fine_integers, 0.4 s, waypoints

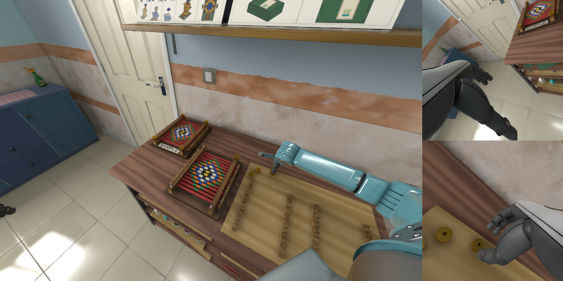R 434 -491 866, 0 0 -100, 58 -82 0, 42, tips 15 19 124, 24 75 125, 6 75 125. L 366 336 1105, 0 0 -100, -100 0 0, 96, tips 15 12 123, 21 -106 124, 4 -106 125. Base. Head -22 41. Camera 127 -31 1432, 70 -28 -65, -37 -93 0
43375,-49101,86639,-29923,-9477,-53,4167,1471,1866,12416,2432,7527,12521,613,7538,12516,36644,33623,110477,22211,-22211,3,9600,1515,1197,12310,2120,-10566,12424,412,-10619,12530,0,0,0,-3786,7126

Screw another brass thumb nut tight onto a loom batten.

43327,-49122,85803,-29944,-9473,-30,4196,1485,1838,12418,2429,7534,12518,609,7545,12512,36665,33638,110478,22209,-22219,-15,9600,1514,1197,12310,2120,-10566,12424,412,-10619,12530,6,-12,-4,-3769,7124
